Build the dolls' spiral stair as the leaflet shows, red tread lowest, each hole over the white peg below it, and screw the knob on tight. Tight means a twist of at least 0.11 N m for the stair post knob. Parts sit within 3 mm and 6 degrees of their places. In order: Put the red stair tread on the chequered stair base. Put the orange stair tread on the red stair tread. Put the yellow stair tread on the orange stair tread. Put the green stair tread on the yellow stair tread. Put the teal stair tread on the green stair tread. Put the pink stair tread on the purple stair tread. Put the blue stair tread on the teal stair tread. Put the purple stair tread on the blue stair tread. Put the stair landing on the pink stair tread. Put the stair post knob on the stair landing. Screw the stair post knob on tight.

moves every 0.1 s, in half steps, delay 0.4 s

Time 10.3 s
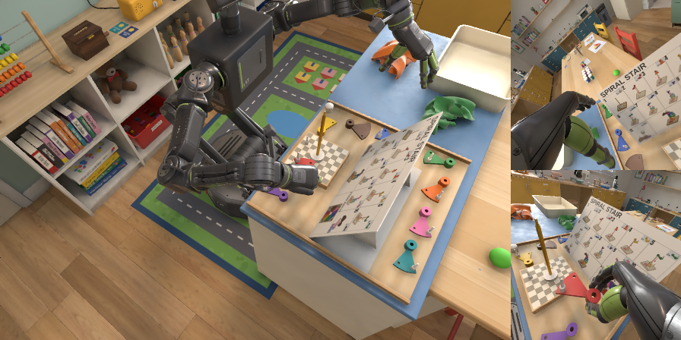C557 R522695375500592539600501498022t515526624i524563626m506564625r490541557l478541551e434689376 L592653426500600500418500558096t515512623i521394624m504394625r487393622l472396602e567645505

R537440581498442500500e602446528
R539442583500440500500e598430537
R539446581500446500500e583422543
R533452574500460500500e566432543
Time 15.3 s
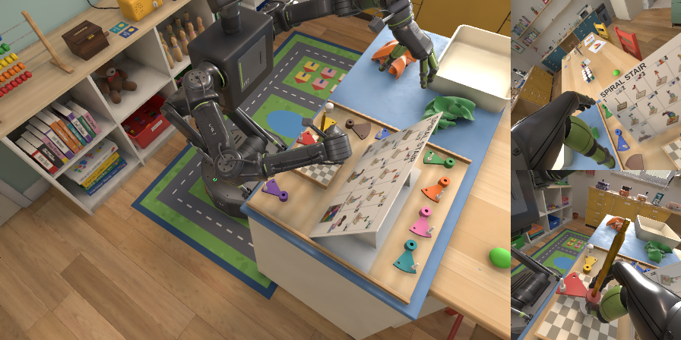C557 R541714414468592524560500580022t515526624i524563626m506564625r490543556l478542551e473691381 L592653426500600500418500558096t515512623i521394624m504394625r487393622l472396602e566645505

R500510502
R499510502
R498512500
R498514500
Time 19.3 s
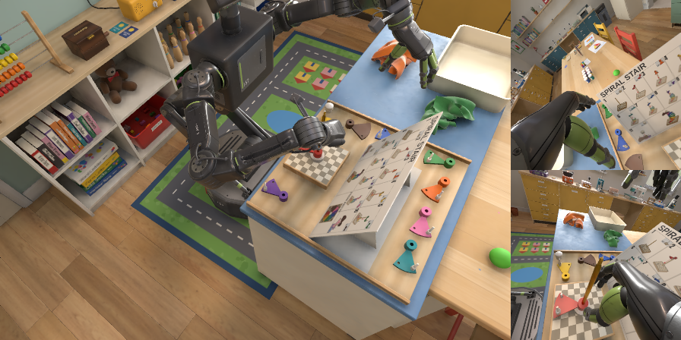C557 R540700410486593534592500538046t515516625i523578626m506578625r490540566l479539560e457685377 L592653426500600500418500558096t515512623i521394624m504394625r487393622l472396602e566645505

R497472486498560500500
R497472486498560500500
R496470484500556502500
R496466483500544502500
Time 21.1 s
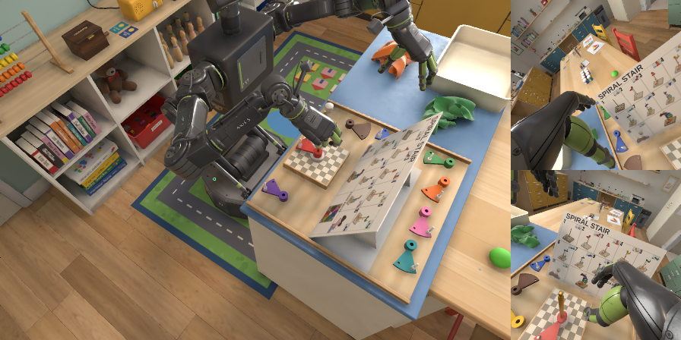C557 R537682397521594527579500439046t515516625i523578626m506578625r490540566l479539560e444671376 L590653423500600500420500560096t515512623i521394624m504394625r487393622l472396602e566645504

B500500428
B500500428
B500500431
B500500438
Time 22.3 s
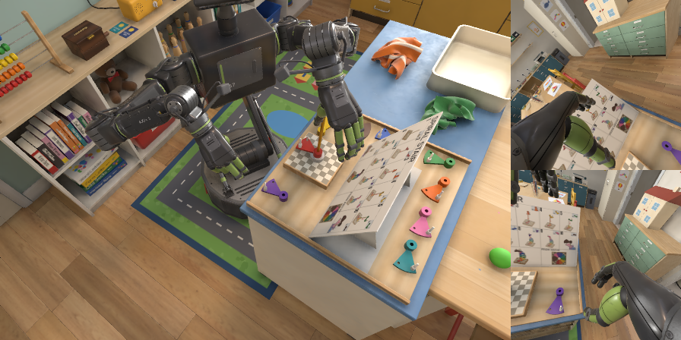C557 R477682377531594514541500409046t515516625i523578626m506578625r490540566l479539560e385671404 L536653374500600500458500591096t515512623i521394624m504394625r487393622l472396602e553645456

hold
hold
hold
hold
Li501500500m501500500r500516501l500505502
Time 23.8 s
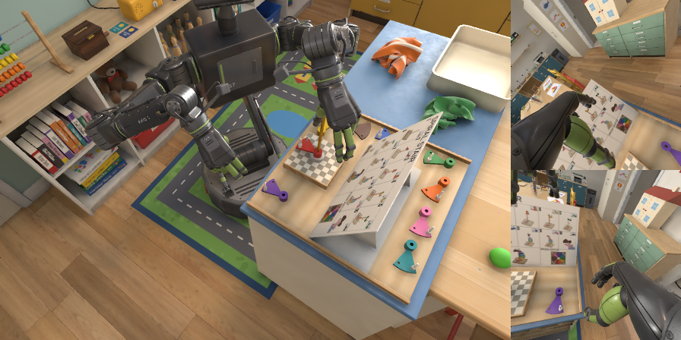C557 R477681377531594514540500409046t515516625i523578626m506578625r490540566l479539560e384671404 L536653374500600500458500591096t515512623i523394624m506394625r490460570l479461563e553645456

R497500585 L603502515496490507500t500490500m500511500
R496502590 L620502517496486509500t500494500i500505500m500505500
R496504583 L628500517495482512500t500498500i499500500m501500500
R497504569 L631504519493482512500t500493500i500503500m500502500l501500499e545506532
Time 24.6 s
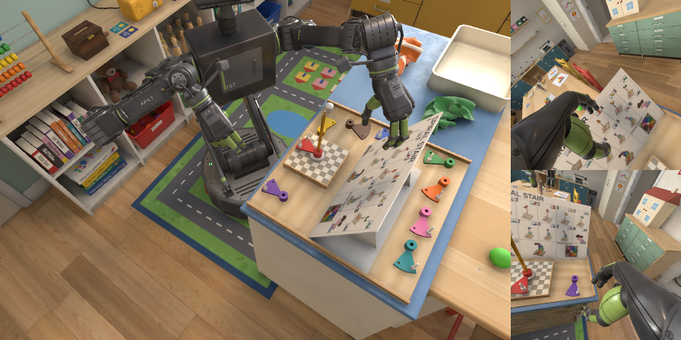C557 R476682400532594513540500408046t515516625i523578626m506578625r490540566l479539560e382669406 L568653378492600496447500585067t515494624i524412626m506411625r490459566l478461560e567649462

L618550518490482509500i500499500
L618558518490480509500
L614560517490482509500
L610564518490482509500l500500499
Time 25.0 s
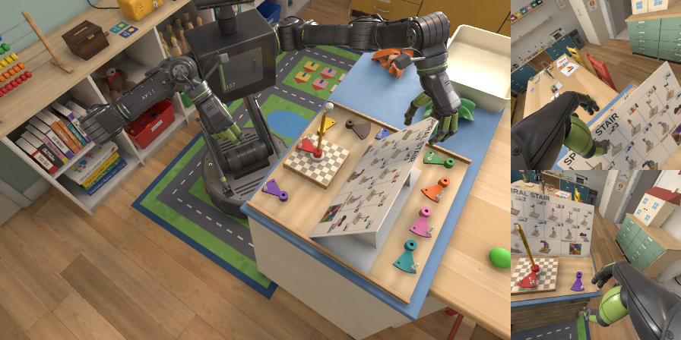C557 R475682406531594514540500409046t515516625i523578626m506578625r490540566l479539560e382668406 L593657382486598489437499578058t515489624i524416626m506415625r490459566l479461559e575652468

L610578518492480508500t495496500
L607612514493480506500t487491501
L599646508496482501500t472486503
L511514495500500502500t457483507i500495500m500495500
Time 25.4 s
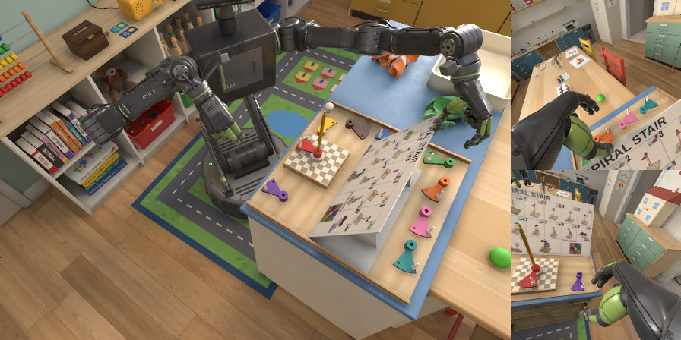C557 R475682406531594514541500409046t515516625i523578626m506578625r490540566l479539560e382668406 L620668385479595477426500568068t526498624i524415626m506415625r490459566l479461560e581659472

L495490487503504497500t436481514
Lt439480508
L525532500505498486500t458478501
Lt458477500
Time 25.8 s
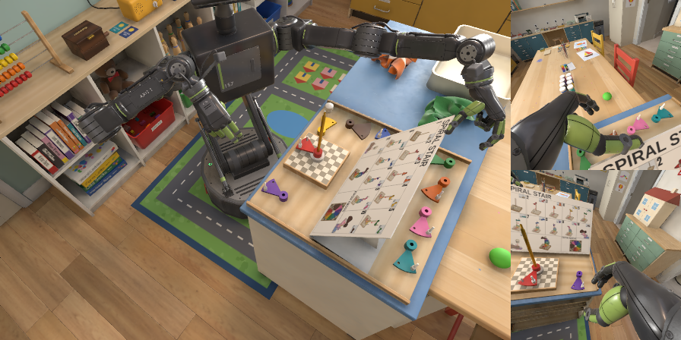C557 R474681407532594514541500409046t515516625i523578626m506578625r490540566l479539560e382668406 L634678390469589467419494559077t574506607i524415626m506415625r490459566l479461559e581661471

Lt459477499
L530536497t460476499
L528534495t460476499
hold
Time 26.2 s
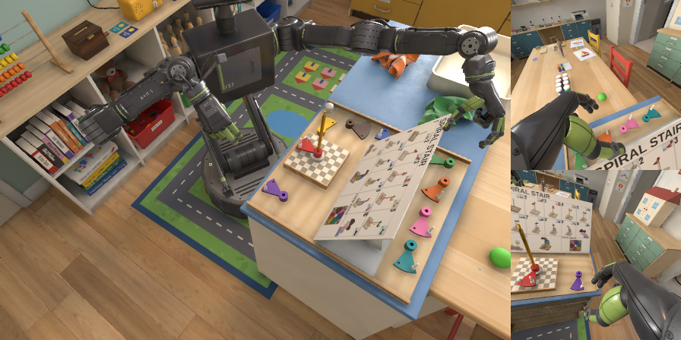C557 R474682406532594514541500409046t515516625i523578626m506578625r490540566l479539560e382668406 L629671388467588467420493560079t538504622i524410626m506410625r490459566l479461559e578656469

L527536493t462477499
L527534493
L527534493t462477498
L527534493
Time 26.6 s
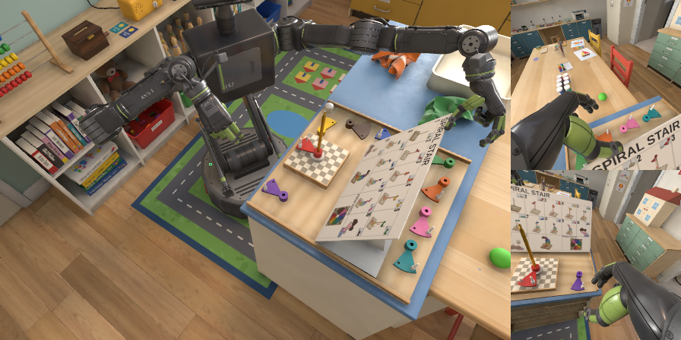C557 R475682406532594514541500409046t515516625i523578626m506578625r490540566l479539560e382668406 L629670388467588467420493560076t537501622i524410626m506410625r490459566l479461559e577655469

L528534495
L527534493t464480498e509518502
L523534494t465483498e523530511
L517534494t468487499e531538517
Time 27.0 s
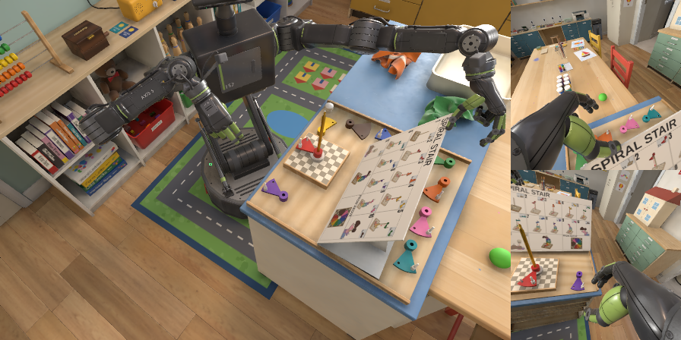C557 R475682406532594514541500409046t515516625i523578626m506578625r490540566l479539560e382668406 L629669388468589467420493560074t534498623i524410626m506410625r490459566l479461559e576654469

L509534496t468491499e534542522
L503534495t468494498e535542526
L500536498t468495498e536546530
L499538502t469496497
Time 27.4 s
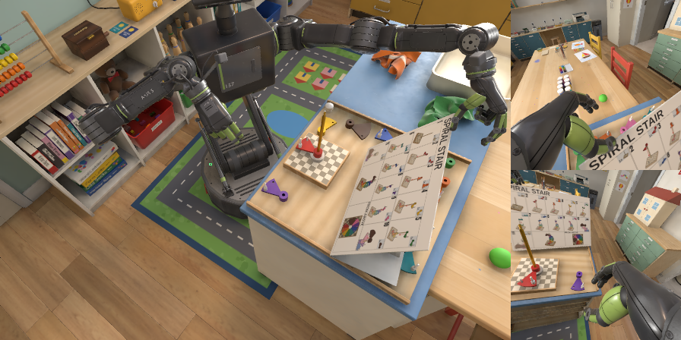C557 R475682406532594514541500409046t515516625i523578626m506578625r490540566l479539560e382668406 L629668388469589466420494560064t529488623i524410626m506410625r490459566l479461559e577655469

L499538504t471496497
L499538504t472494496
L500534502
L500526500t474494497
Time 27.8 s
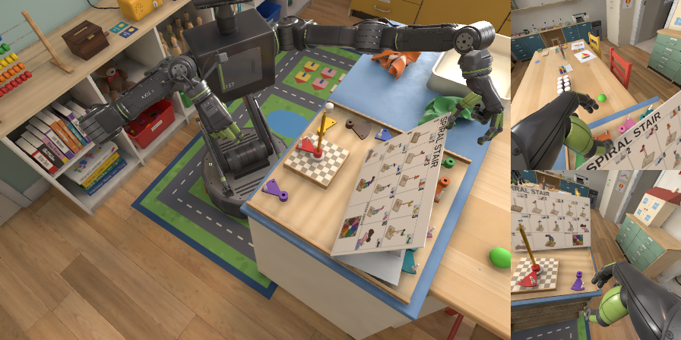C557 R475682406532594514541500409046t515516625i523578626m506578625r490540566l479539560e382668406 L626667388469589467420495560067t522492625i524410626m506410625r490459566l479461559e582659473

L502516500t476496497
L506500500t477499497
L509488504t480500497
L507480504t486499497
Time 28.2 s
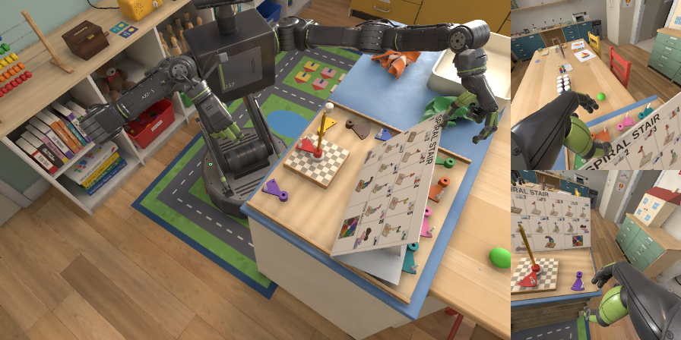C557 R475682406531594514541500409046t515516625i523578626m506578625r490540566l479539560e382668406 L623667389469589468420494560068t517492624i524410626m506410625r490459566l479461559e585662476

L499474502t497500499
L495480503t511503502
L495492503t516504503
Lt517504502
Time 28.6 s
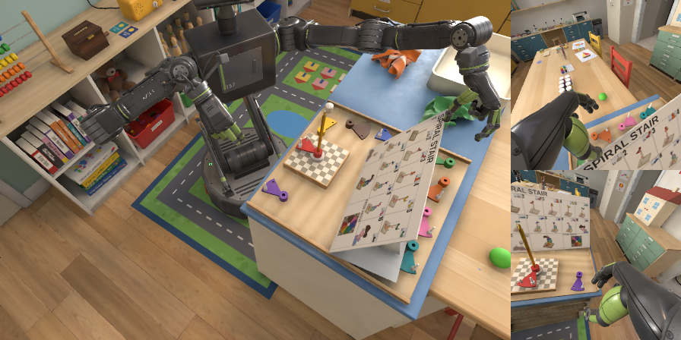C557 R476682406531594514541500409046t515516625i523578626m506578625r490540566l479539560e382668406 L624665389471590469420494560068t496492622i524410626m506410625r490459566l479461559e584659475

Lt511502501
hold
hold
hold
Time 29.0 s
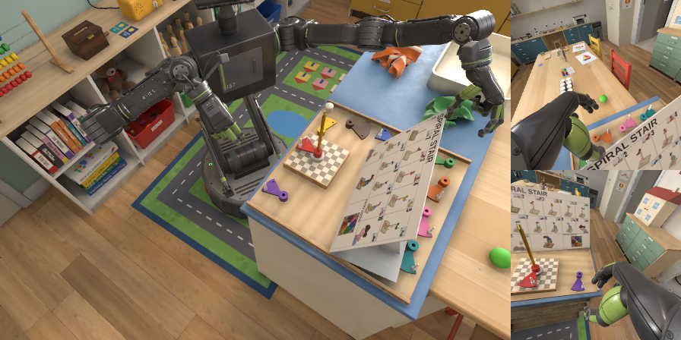C557 R475682406531594514541500409046t515516625i523578626m506578625r490540566l479539560e382668406 L624662389472591469420496560071t507495624i524410626m506410625r490459566l479461559e582656474

L497502503
hold
hold
R479500497t500498500i500502500m500502501 L493478504t500498500i500502500m500502500
R459498494500498500500t500494500i500505500m500505501 L487460507500502498500t500495500i500504500m500504500
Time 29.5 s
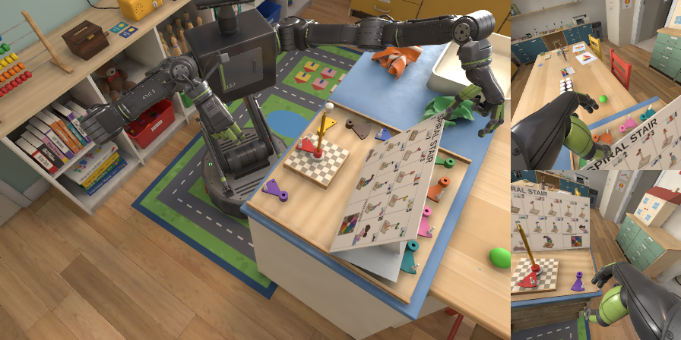C557 R476682406531594514541500409046t515516625i523578626m506578625r490540566l479539560e382668406 L624662389472591469420496560072t514497624i524410626m506410625r490459566l479461559e582657474

R447498493500496500500m500505500 L471464517500506498500i500504500m500504500
R445498495500494500500 L460482529500508498500t501491500i500504500m500505500r500500499
R448496497500494500500 L457494535501510498500t501500500i500500499m500501500r500500501
R441496494500492502500 L450498537502512500500t500501500i500501500r500500501
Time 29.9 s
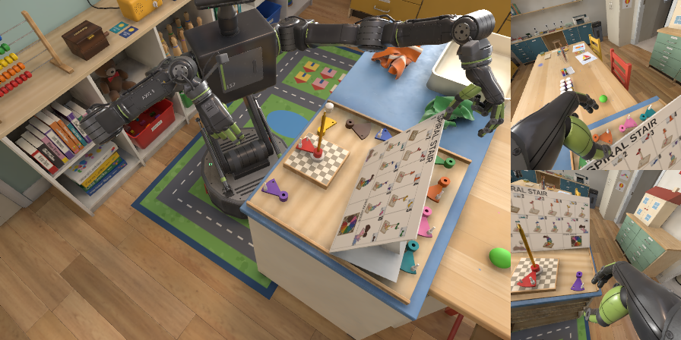C557 R474682405531594514541500409047t515516625i523578626m506578625r490540566l479539560e380669407 L624660389472591469420496560071t515496624i524410626m506410625r490459566l479461559e581655474

R419496491500490502500 L433510546502516500500e538532554
R401492490500486500500 L418520558501520498500e542540562
R388490489500484500500 L407536567501522498500e540548560
R382490488500484500500 L405548565501524498500e533548564
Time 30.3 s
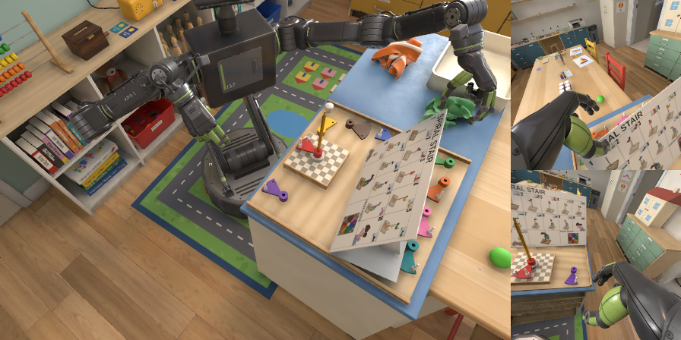C557 R463681404531594515544500410057t515511625i523582626m506583625r490540566l479539560e369672415 L616654394472591470424498565059t515489625i524415625m506415625r490460565l479461559e586657480

R379492487500484500500 L407558565501526498500i500499500e528546561
R381492487500482502500 L410562562501526498500e521540559
R381490487500482502500 L410562562501526498500
R384492488500482502500 L412566559503524497500
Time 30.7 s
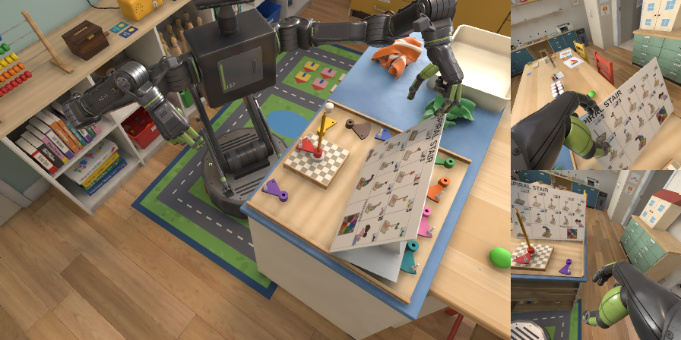C557 R442679401529594518552501415057t515511625i523582626m506583625r490540566l479539560e355677431 L599658405470592475433499574062t515492625i524415626m506414625r490460566l479461559e595666492

R394492489500486502500 L419558555501520498500
R409496490500490502500 L430550549502516500500
R430496491499492502500 L446540538502512500500
R449498492 L459532527
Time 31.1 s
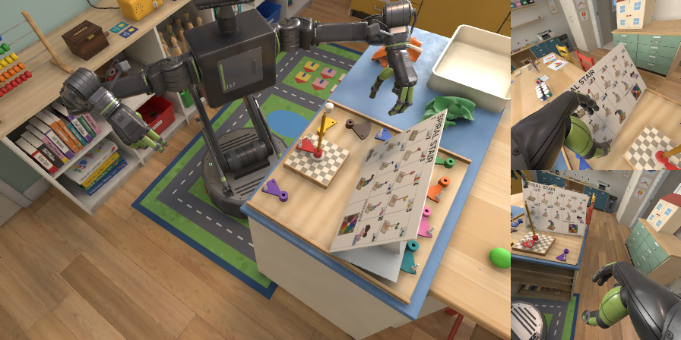C557 R415676398527594522562501422057t515511625i523582626m506583625r490540566l479539560e347681447 L579671419470593481447500585063t515492625i524414626m506414625r490460566l479461559e599675506

R474500496 L479520514
L495508505
hold
L502502500
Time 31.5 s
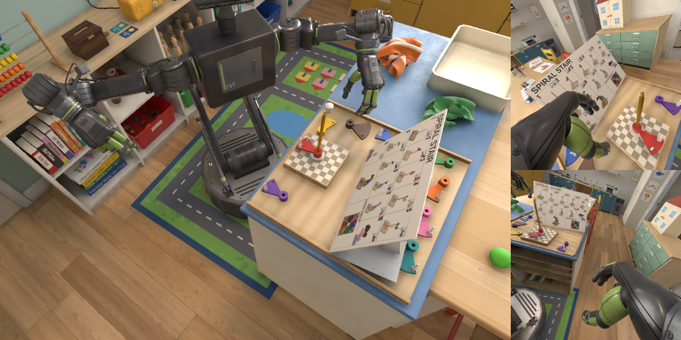C557 R395675396525594524569500427057t515510625i523582626m506583625r490540566l479539560e345681451 L563681430470594485458501591063t515492625i524414626m506414625r490460566l479461559e601679514

R502502500
hold
R501502498 L502504500
L504504499
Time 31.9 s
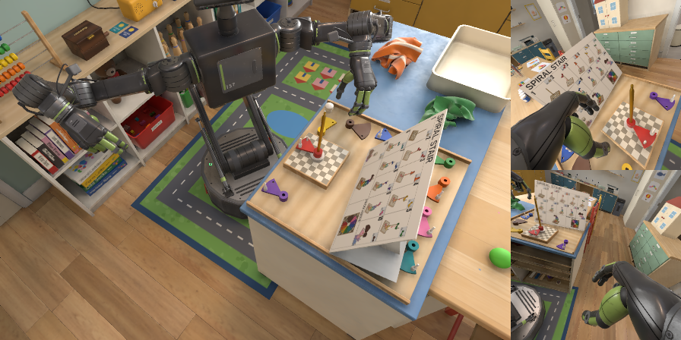C557 R391674396524594524569501428057t515510625i523582626m506583625r490540566l479539560e345681451 L560684432469594486459500591063t515492625i524414626m506414625r490460566l479461559e601680515

L506504499
hold
hold
hold
R502498500 L500500500
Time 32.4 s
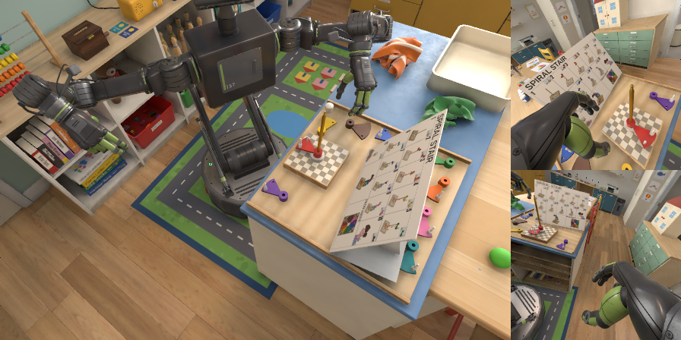C557 R391674396524594524569501428057t515510625i523582626m506583625r490540566l479539560e345681451 L560684431469594486459500591063t515492625i524414626m506414625r490460566l479461559e601680515

R502488500e500488494 L500490500e500484502
R502474500e500474494 L502474500e500468502
R502460500e502462493 L502460500e500460498
R502458500e502462491 L502460500e500462494
R502460500e502462493 L502460500e499462496
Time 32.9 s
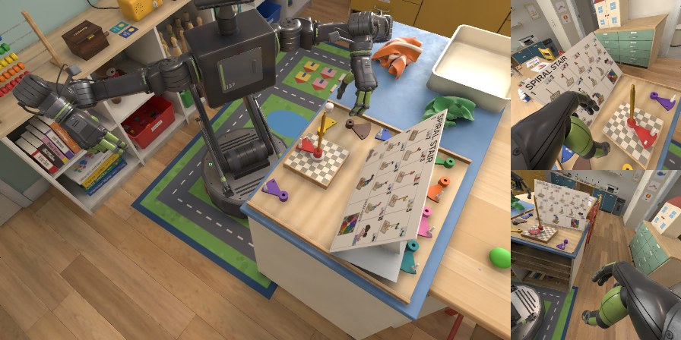C557 R391674396524594524569501428057t515510625i523582626m506583625r490540566l479539560e345681451 L560684431469594486459500591063t515492625i524414626m506414625r490460566l479461559e601680515

R502468501e500466498 L502470500e500466500
R500472502e500470498 L502474501e500470500
R500472500e500470498 L502474501e500470500
R502470500e500466498 L502470501e500466500
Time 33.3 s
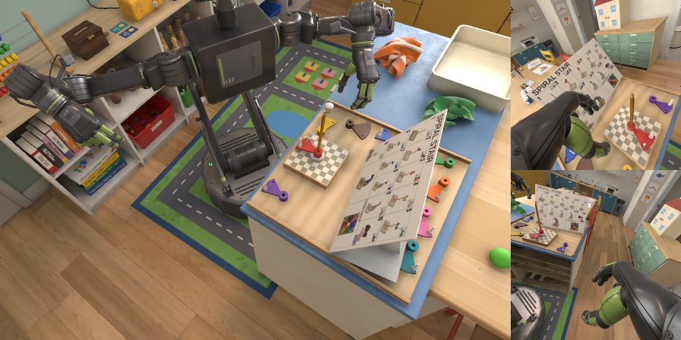C557 R391666396524594524569501428057t515510625i523582626m506583625r490540566l479539560e346674449 L560675431469594486459500591063t515492625i524414626m506414625r490460566l479461559e601672515

R502468500e500464500 L500468500e500464500
R502464501e501464498 L500466500e502462500
R502466501e500462500 L502468500e500462502
R502476501e496462509 L502476501e500464506
